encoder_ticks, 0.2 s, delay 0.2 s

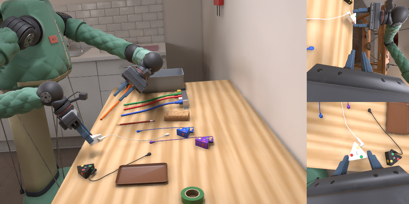R joints -34 55 37 119 -115 70 -21, 543 -674 68, 52 8 -85, 40 -90 16, 55. L joints 68 -10 -76 67 116 -75 -12, 613 -475 159, -65 -54 -54, -68 9 73, 19. Torso joints 695. Camera 961 -1620 524, -17 93 -32, 99 15 -8
1665,2679,2468,3402,743,2840,1814,55,2818,1930,1187,2806,3368,1193,1909,19,695

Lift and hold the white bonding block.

1641,2660,2492,3444,763,2787,1646,45,2818,1929,1187,2806,3368,1193,1909,19,695
